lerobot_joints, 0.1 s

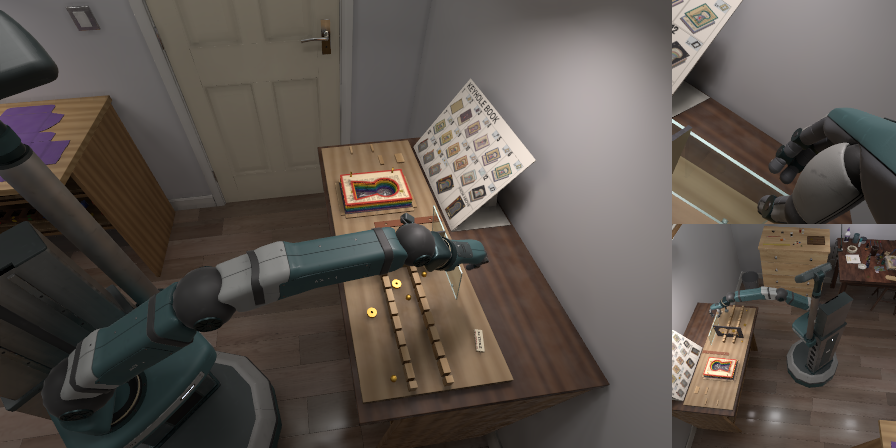R joints -57 51 45 34 14, 477 686 159, 0 27 -96, 68 70 20, 22, tips 15 28 124, 24 65 125, 7 66 125. Torso joints 486. Base. Camera 535 196 811, -42 47 -77, 76 65 -2
{"j1.pos": -57.1, "j2.pos": 50.8, "j3.pos": 45.4, "j4.pos": 34.1, "j5.pos": 13.9, "grip.pos": 23, "thumb_x.pos": 14.8, "thumb_y.pos": 28.3, "thumb_z.pos": 124.1, "index_x.pos": 23.7, "index_y.pos": 65.4, "index_z.pos": 125.1, "middle_x.pos": 6.7, "middle_y.pos": 65.5, "middle_z.pos": 125.3, "t1.pos": 485.7, "forward.pos": 0.0, "left.pos": 0.0, "turn_left.pos": 0.0}

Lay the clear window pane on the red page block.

{"j1.pos": -57.1, "j2.pos": 50.8, "j3.pos": 47.4, "j4.pos": 32.1, "j5.pos": 13.9, "grip.pos": 23, "thumb_x.pos": 15.0, "thumb_y.pos": 28.7, "thumb_z.pos": 124.1, "index_x.pos": 23.6, "index_y.pos": 65.5, "index_z.pos": 125.1, "middle_x.pos": 6.7, "middle_y.pos": 65.6, "middle_z.pos": 125.3, "t1.pos": 485.7, "forward.pos": 0.2, "left.pos": 0.0, "turn_left.pos": 0.0}
